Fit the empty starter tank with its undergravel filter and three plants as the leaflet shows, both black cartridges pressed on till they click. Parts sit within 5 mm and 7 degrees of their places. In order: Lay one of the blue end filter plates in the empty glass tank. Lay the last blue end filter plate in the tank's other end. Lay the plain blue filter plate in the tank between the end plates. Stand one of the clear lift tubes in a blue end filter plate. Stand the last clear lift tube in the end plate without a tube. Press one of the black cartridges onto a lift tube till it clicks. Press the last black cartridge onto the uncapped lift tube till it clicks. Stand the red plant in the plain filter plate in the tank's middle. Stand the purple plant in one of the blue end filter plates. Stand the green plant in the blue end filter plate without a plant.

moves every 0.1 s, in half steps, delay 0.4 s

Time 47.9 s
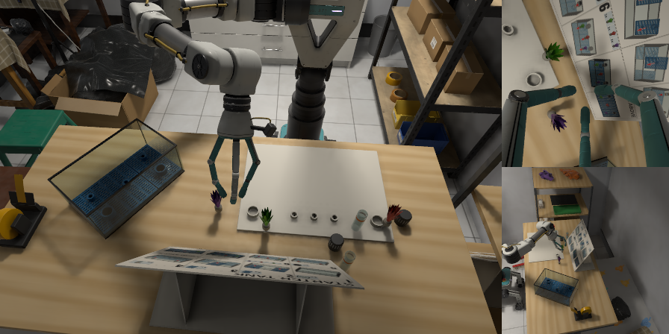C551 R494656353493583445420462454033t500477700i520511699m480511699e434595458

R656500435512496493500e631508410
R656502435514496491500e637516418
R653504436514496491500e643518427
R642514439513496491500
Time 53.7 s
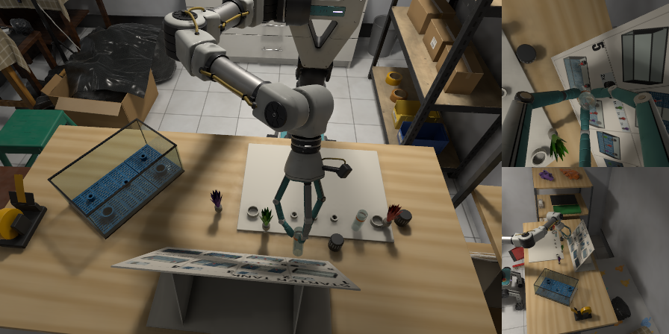C551 R527662333498586449418469451019t500485699i513509698m484508699e463596431

R344470541500506502500
R345466539502506500500
R345466539506506501500
R345466539508504500500e448508578
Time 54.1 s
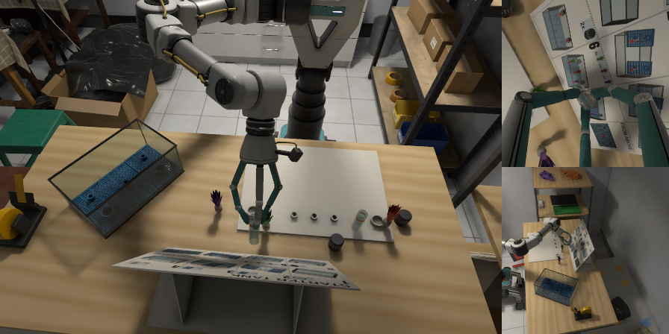C551 R502657339494582444418464456019t500485699i513508699m485509699e445594445

R343466538511504498500
R343466536514504495500
R343466536518504494500
R344466534520504493500
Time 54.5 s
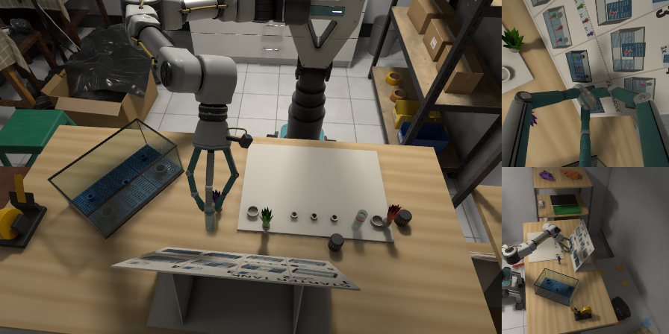C551 R476652345492582444417464458019t500485699i513508699m485509699e433596460

R343466536522504493500
R343466536522504493500
R343466536522504493500e507488487
R350468534522504493500e518482478
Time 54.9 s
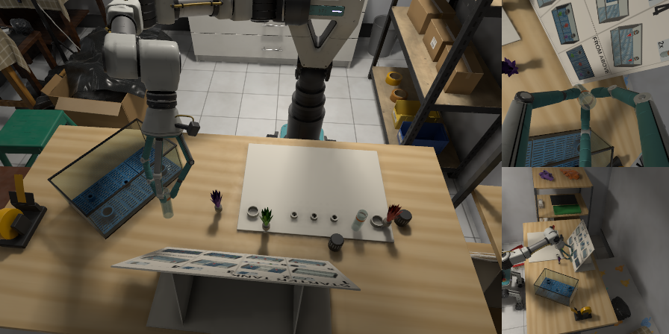C551 R454648350492586449415467458019t500485699i513508699m485509699e426598471

R359474532520504494500
R384488528517502496500
R421508520
R456520512506502499500
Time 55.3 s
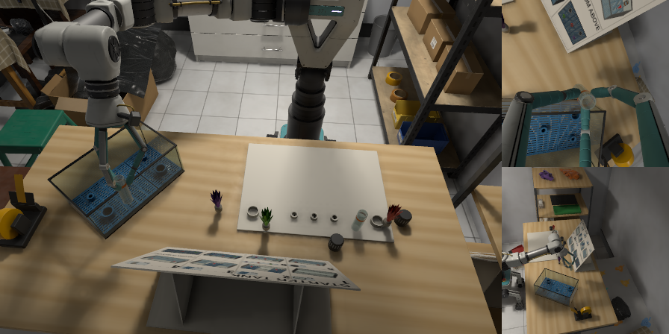C551 R425643357496592461413478456019t500485699i513508699m485509699e426597472

hold
hold
hold
hold
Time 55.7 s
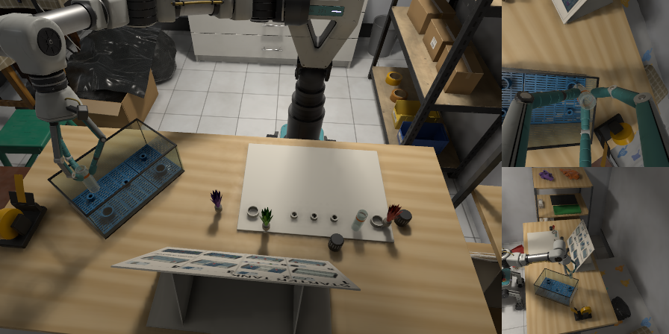C551 R406641362499595470412485455019t500485699i513508699m485509699e429595467

hold
hold
R505496503
hold
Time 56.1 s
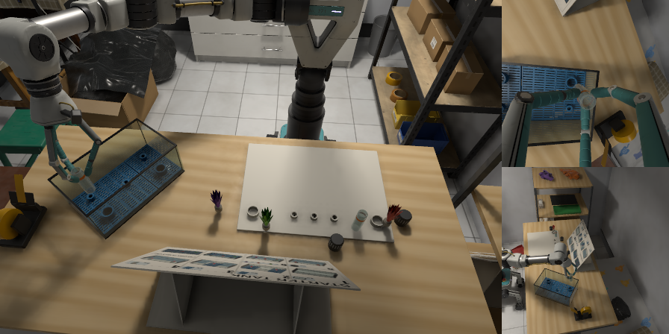C551 R402644363499596472411486456019t500485699i513508699m485509699e429595467

hold
Rt499514496i482489493m522487490
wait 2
R505512503501504504500
R508530502502508507500
R510556502502508507500
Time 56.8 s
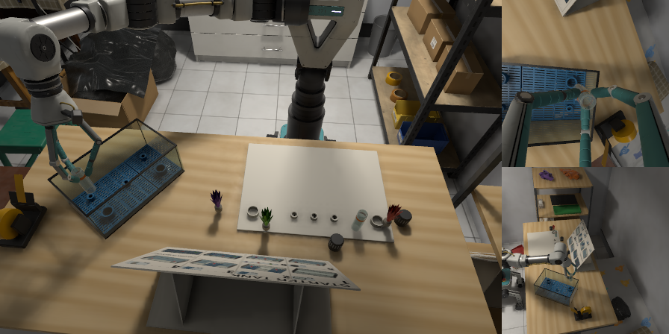C551 R402644363498596472411486456019t500485699i513508699m485509699e429595467

R508578502502508507500
R505592503
R503596503500502502500
R503584503
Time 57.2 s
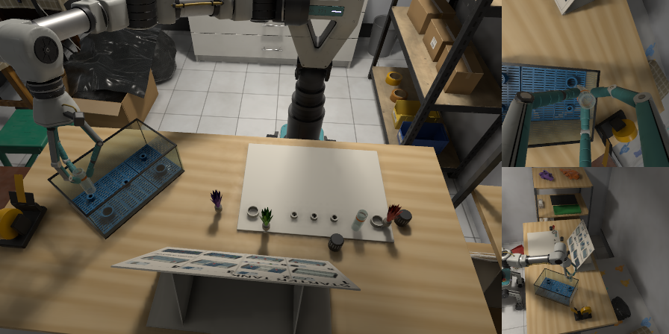C551 R402646363497596473411485457019t500484699i514508699m485508699e428596467

R503568503
R503540503
hold
R503504503
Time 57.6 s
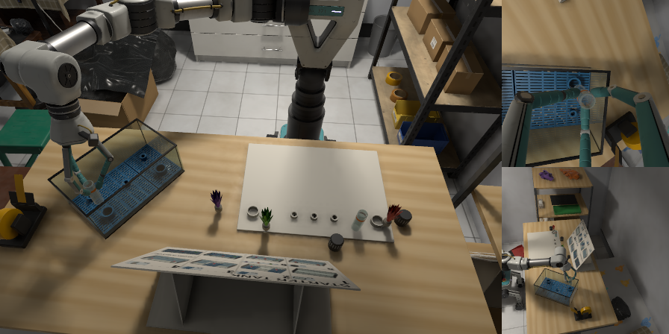C551 R403657363493596474410483460019t500484699i514508699m485508699e426601469

hold
hold
hold
R501500502499500496500
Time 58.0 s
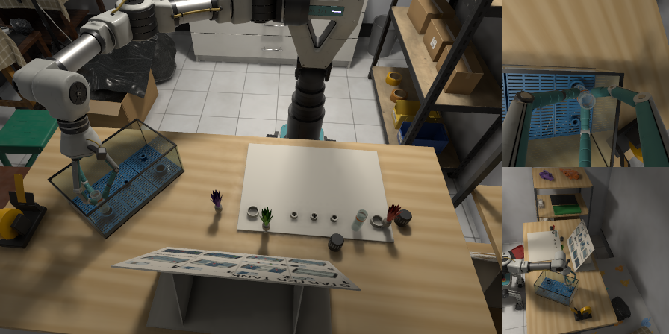C551 R403668363493596474410482460019t500484699i514508699m485508699e425605470

R500504502500500492500t499515495i482491493m520487491
R498508501500500492500
R500510502
R501512502
R503510503
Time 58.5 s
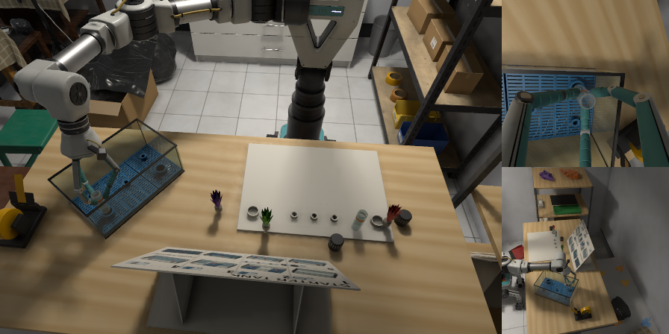C551 R403669363493596473410483460019t500484699i514508699m485508699e425605470

R503510503
R503510503
R503512503
R503512503
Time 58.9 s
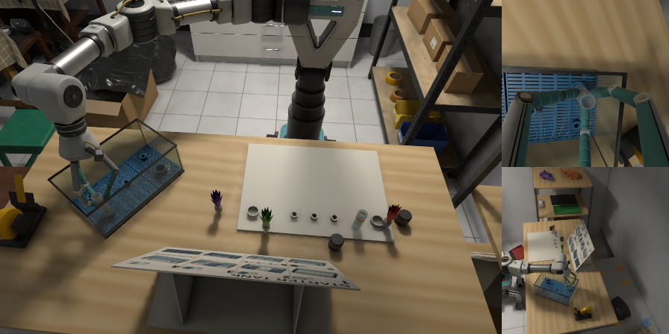C551 R402671363497596474409486460019t500484699i513508699m485508699e426606470

R503512503
R503510503
R501506502
R501502502t499515495i483489494m521488491
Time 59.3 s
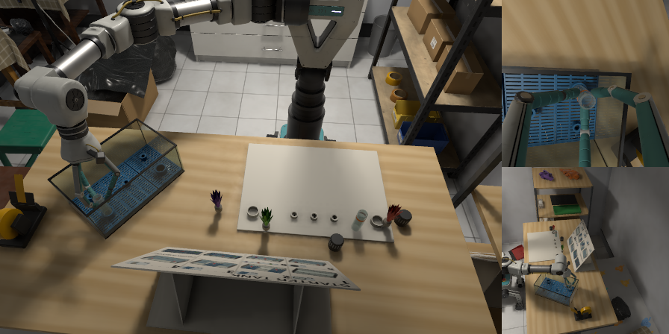C551 R402673363497596473409486460019t500484699i513508699m485508699e425607470

hold
hold
Rt499512496i487492495m516491493
Rt500504499i495498498m505497498
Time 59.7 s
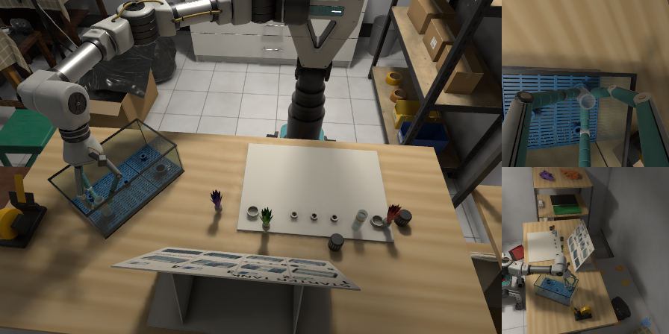C551 R403675363497596474409486460019t500484699i513508699m485508699e425608470

Rt500499500i500501500m499500500
Rt500499500i501501500m499500500
Rt500498500i501500500m499500500
Rt500498500i502501500m499501500
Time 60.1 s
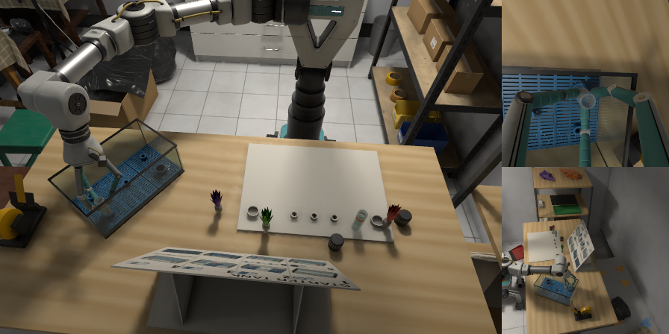C551 R402676363497596473409486460019t500484699i514508699m485508699e425608470

Rt500494500i505502500m495503500
Rt500493500i506504500m494504500
Ri505503500m496502500
Rt500497500
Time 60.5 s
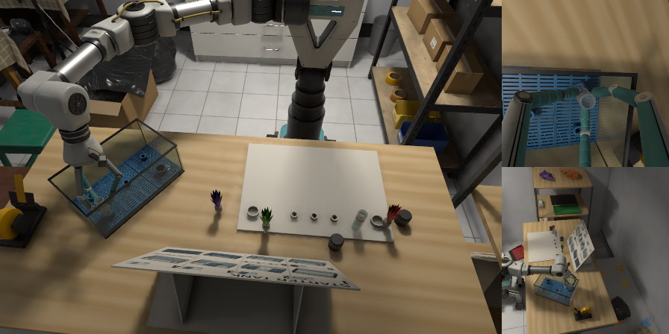C551 R402676363497596473409486460023t500483699i515509699m483509699e425608470

R503494503
R505478505
R504456507
R505424512
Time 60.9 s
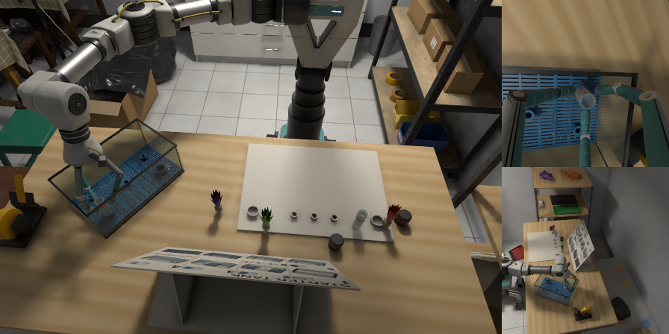C551 R402676363497596473409486460036t500476699i521512699m478513699e425608470

R509400514
R525392514496504499500
R550402514492510498500e493466519
R588432509486520497500m500501500e487478538
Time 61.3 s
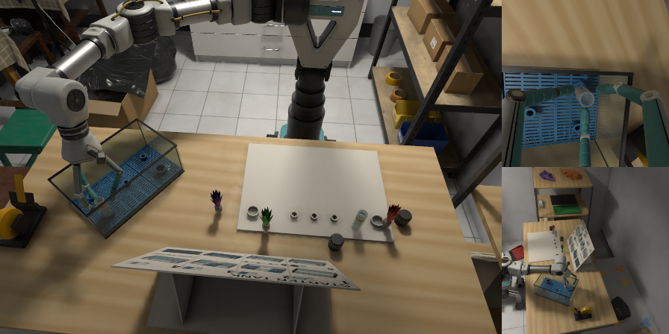C551 R402673363497596473409486460039t500474699i522513699m477513699e425607470

R625460503483528494500
R650486499480532491500
R665502497476534490500
R670510496474534488500
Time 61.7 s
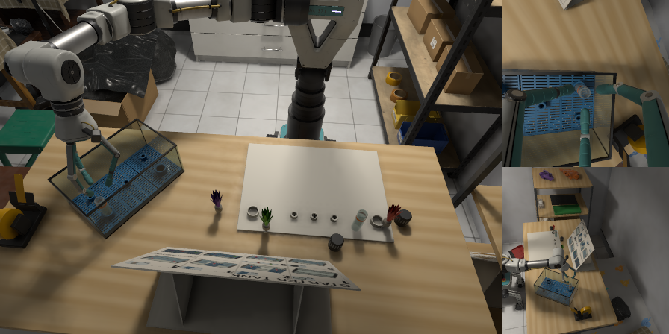C551 R407657365497596471408486463039t500474699i522513699m477513699e425602473

R672512494475534486500
R672512494475534484500e505496487
R673514492478534482500
R672514494480534479500
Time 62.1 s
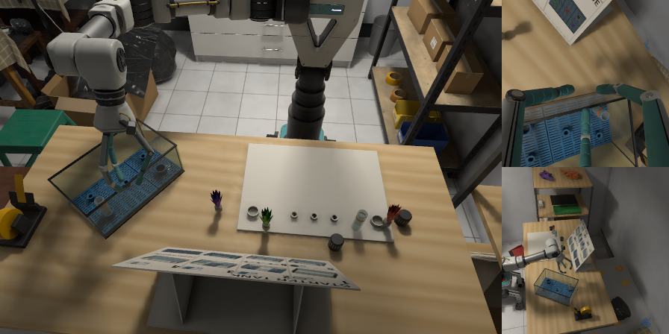C551 R429654363494592461403486481039t500474699i522513699m478513699e422601479

R671512492483532477500
R671512492488532474500
R669512491492532473500e541488422
R669512489495530470500e552488414
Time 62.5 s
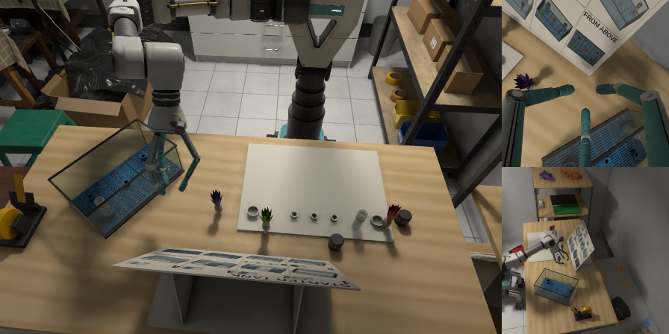C551 R456656361493586450400492502039t500474699i522513699m478513699e423601478

R669512489499530471500e559488409
R667510489502530467500e568492407
R667510489506530466500e574496407
R667510489508530465500e580502408
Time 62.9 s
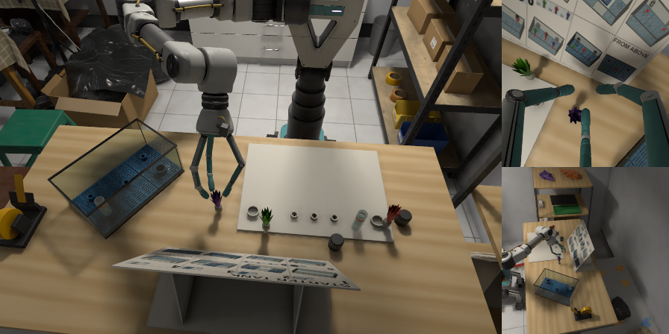C551 R480658359494584446402505517039t500474699i522513699m478513699e428599467

R666510486513528464500e585504411
R666510486515528464500e591514413
R666510486519528463500e594518418
R666510486521528464500e601520421
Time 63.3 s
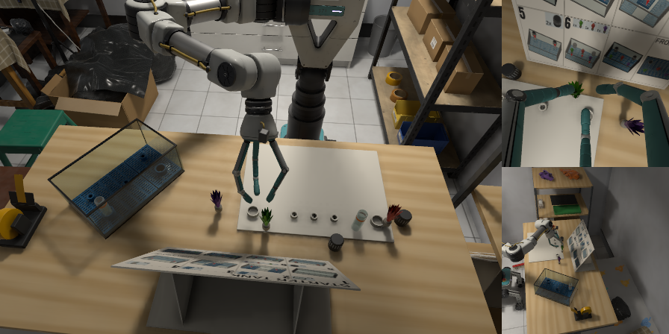C551 R507660357499584446408521533039t500474699i522513699m478513699e438597452

R666512486523528464500
R662510485523528464500
R653510487524526467500
R626508489521522474500
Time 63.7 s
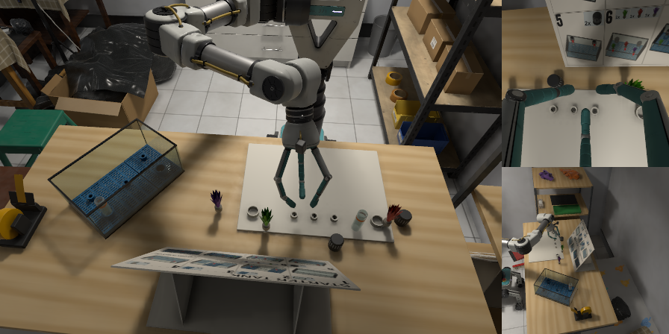C551 R534663355508588453420534549039t500474699i522513699m478513699e453597438

R596506494515518481500
R558502498509510488500
hold
R510498500501502496500
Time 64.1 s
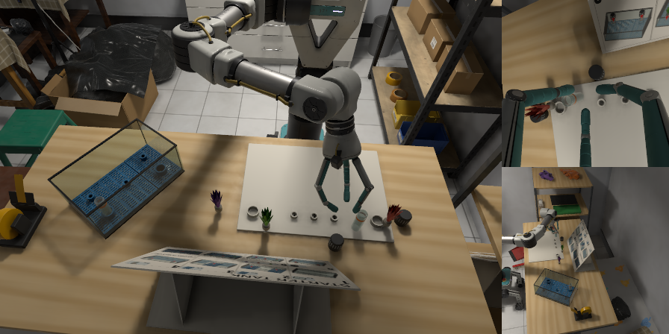C551 R563665353520591464438540568039t500474699i522513699m478513699e470601426

hold
hold
hold
hold
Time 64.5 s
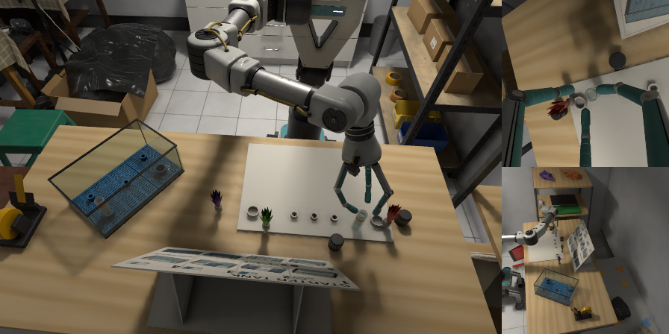C551 R572666352524592468445540573039t500474699i522513699m478513699e479603422

hold
hold
R500498500
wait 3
R503512503t500499500i502501500m498500500
R503526503
R503544503t500499500
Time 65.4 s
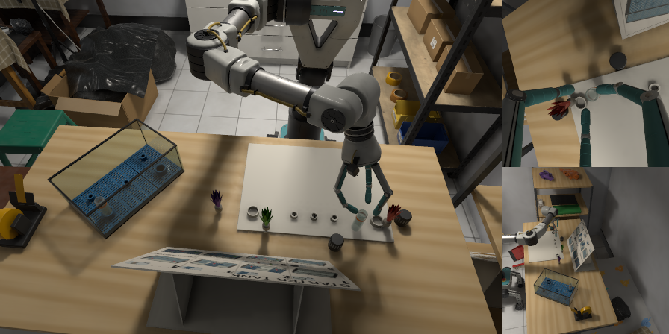C551 R572666352525591468446541573039t500474699i522513699m478513699e479604422

R503552503
R503548503
R503540503
R501524502
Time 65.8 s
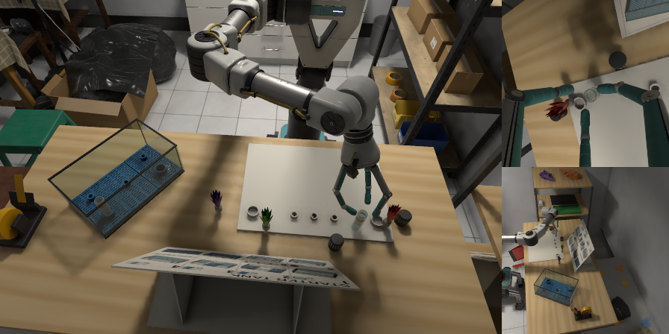C551 R572669352525591468446541573042t500473699i524514699m476513699e479605422

R501512502
hold
hold
hold
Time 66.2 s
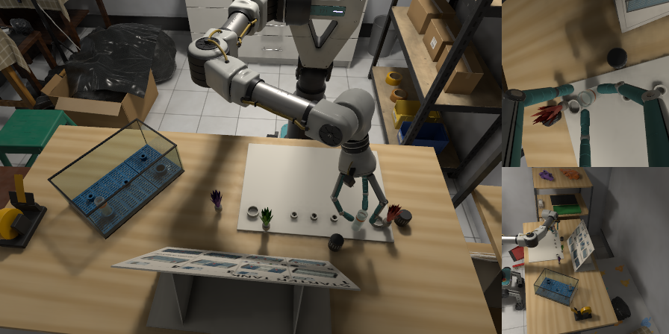C551 R573675352525591468446541573043t500472699i524514699m476513699e479609422

Rt500503500i498499500m502499500
Rt500505500i496498500m504498500
Rt500505500
Rt500505500i496498500m504498500
Rt500505500i496498500m504498500
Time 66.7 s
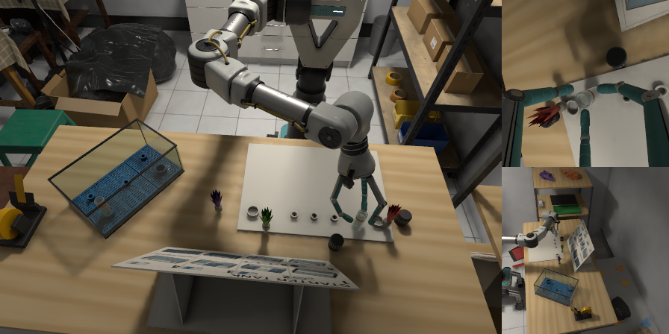C551 R573677352525591468446541573043t500473699i524514699m476513699e479609422

Rt500505500i496498500
Rt500505500i497498500m503498500
Rt500505500i497498500m503498500
Rt500501500i496498500m504498500
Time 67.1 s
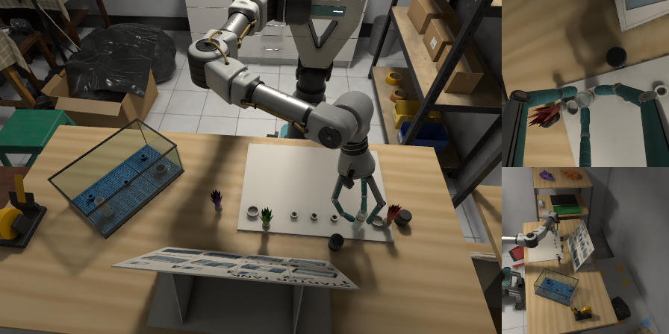C551 R573677352525591468446541573031t500480699i519511699m481511699e479609422

Rt500503499i496497499m504498499
Rt500510496i488493495m512494495
Rt500517494i481489492m519489492
R501494502t500516494i480489492m519489492
R500478502500500502500
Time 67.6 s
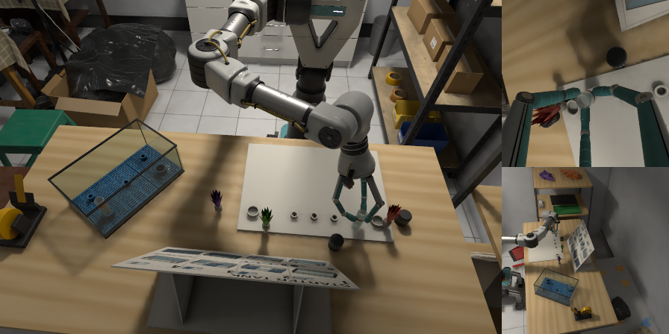C551 R573677352525591468446541573023t500484700i516510700m483509699e479609422

R493462504497498503500i480488492m519489492
R470452513494494507500
R441452525489490512500
R406456539481486518500
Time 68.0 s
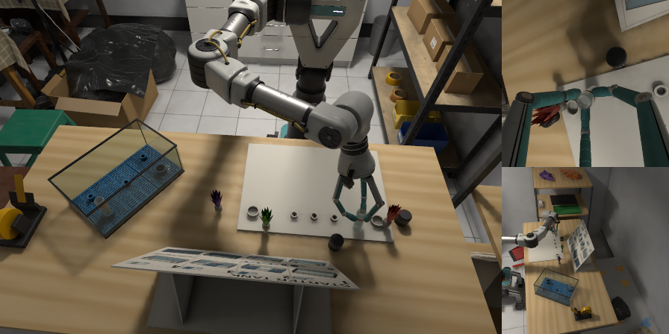C551 R573677352524591468446541573019t500486698i515509699m485509699e479609422

R379462549477482525500e396460557
R363462556475480529500e389456570
R356464558474478531500e388458580
R356464558476478531500
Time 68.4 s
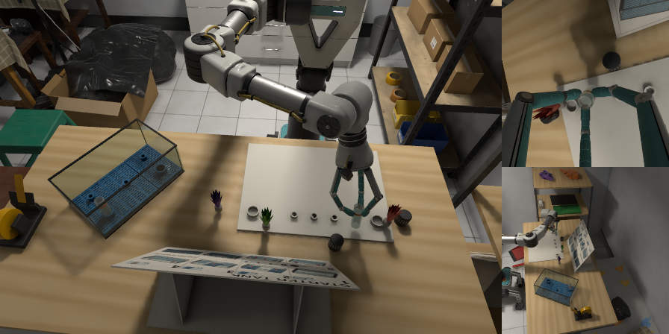C551 R568671354523591466443541571019t500487698i515509699m485509699e475606424

R355466558478478532500
R355464556482478531500
R355464556489478530500
R353464555493478527500
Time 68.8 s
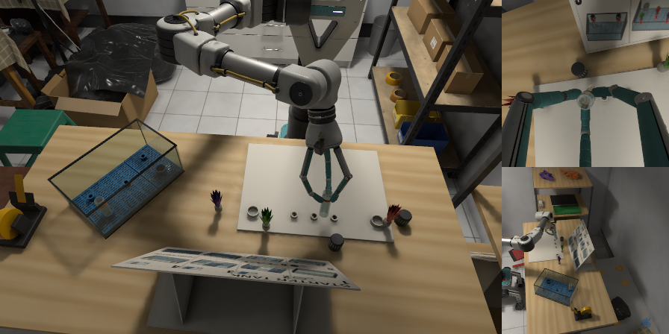C551 R547665361514588455430541559019t500487698i515509699m485509699e458599434

R353462555501476523500t500513496m520489492e408502628
R352462553506474520500
R352460553511474515500
R350462550516472512500
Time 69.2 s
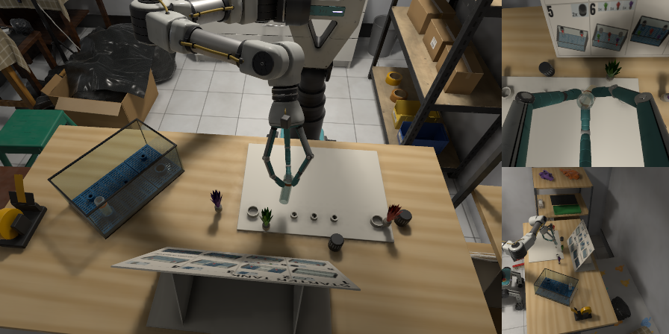C551 R523659369506584446417534545019t500487698i515509699m485509699e441596450

R351462548521470507500
R349460546528468505500i479489492
R349460546533466500500
R349460546536466496500
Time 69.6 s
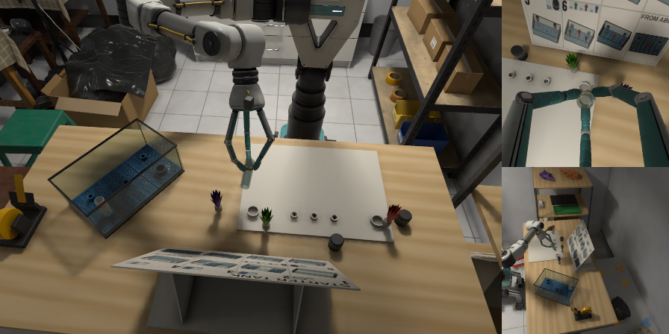C551 R499654377503585448409524533019t500487698i515509699m485509699e427597470

R349460546537464490500e491504531
R347460546538464488500e496496509
R350460544536464486500e503490488
R361470541534466486500e508490473
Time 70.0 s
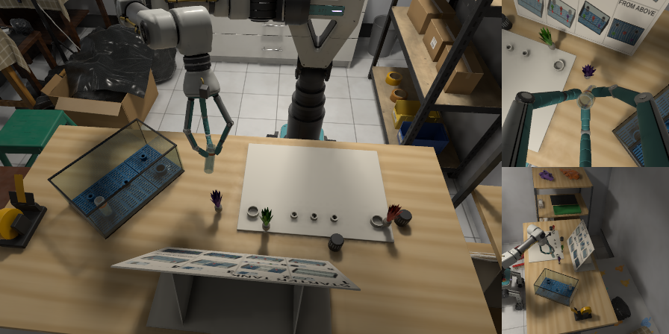C551 R474648385508592461404517520019t500487698i515509699m485509699e420601486

R378478537530470487500
R413498528521478491500
R446514520514486495500
R475518510
